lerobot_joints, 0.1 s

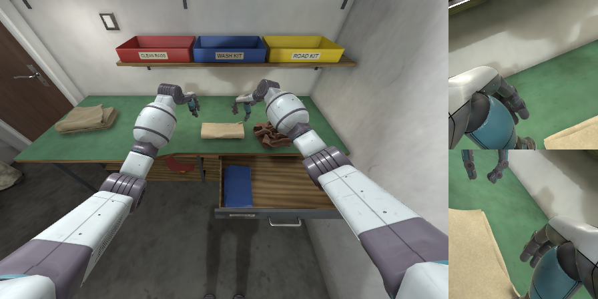R joints 76 17 -36 57 58 -62 -28, 957 -102 907, 7 6 -100, 72 69 9, 62, tips 21 17 153, 30 99 154, 6 99 154. L joints 65 16 -20 73 27 -64 19, 958 169 934, 14 -23 -96, -99 0 -14, 32, tips 21 -32 153, 30 -84 155, 6 -85 154. Torso joints 499. Base. Head 0 49. Camera 182 0 1464, 66 0 -75, 0 -100 0
{"right_j1.pos": 75.7, "right_j2.pos": 16.8, "right_j3.pos": -36.1, "right_j4.pos": 57.0, "right_j5.pos": 57.6, "right_j6.pos": -62.1, "right_j7.pos": -28.0, "right_grip.pos": 52, "right_thumb_x.pos": 21.0, "right_thumb_y.pos": 16.6, "right_thumb_z.pos": 153.0, "right_index_x.pos": 29.6, "right_index_y.pos": 99.4, "right_index_z.pos": 154.4, "right_middle_x.pos": 5.5, "right_middle_y.pos": 99.4, "right_middle_z.pos": 154.2, "left_j1.pos": 64.6, "left_j2.pos": 16.0, "left_j3.pos": -20.1, "left_j4.pos": 73.0, "left_j5.pos": 27.0, "left_j6.pos": -64.1, "left_j7.pos": 18.5, "left_grip.pos": 27, "left_thumb_x.pos": 21.5, "left_thumb_y.pos": -31.5, "left_thumb_z.pos": 153.5, "left_index_x.pos": 29.8, "left_index_y.pos": -83.7, "left_index_z.pos": 154.7, "left_middle_x.pos": 5.7, "left_middle_y.pos": -84.6, "left_middle_z.pos": 154.0, "t1.pos": 498.7, "forward.pos": 0.0, "left.pos": 0.0, "turn_left.pos": 0.0, "pan.pos": 0.0, "tilt.pos": 48.6}

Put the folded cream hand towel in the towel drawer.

{"right_j1.pos": 76.4, "right_j2.pos": 16.4, "right_j3.pos": -35.3, "right_j4.pos": 54.0, "right_j5.pos": 62.9, "right_j6.pos": -64.4, "right_j7.pos": -37.0, "right_grip.pos": 53, "right_thumb_x.pos": 21.0, "right_thumb_y.pos": 16.4, "right_thumb_z.pos": 153.0, "right_index_x.pos": 29.5, "right_index_y.pos": 99.6, "right_index_z.pos": 154.4, "right_middle_x.pos": 5.6, "right_middle_y.pos": 99.5, "right_middle_z.pos": 154.2, "left_j1.pos": 64.0, "left_j2.pos": 16.7, "left_j3.pos": -19.9, "left_j4.pos": 74.3, "left_j5.pos": 27.1, "left_j6.pos": -64.3, "left_j7.pos": 18.4, "left_grip.pos": 27, "left_thumb_x.pos": 21.5, "left_thumb_y.pos": -31.7, "left_thumb_z.pos": 153.5, "left_index_x.pos": 29.8, "left_index_y.pos": -83.6, "left_index_z.pos": 154.7, "left_middle_x.pos": 5.7, "left_middle_y.pos": -84.5, "left_middle_z.pos": 154.1, "t1.pos": 498.7, "forward.pos": -0.1, "left.pos": 0.0, "turn_left.pos": 0.0, "pan.pos": 0.0, "tilt.pos": 48.6}
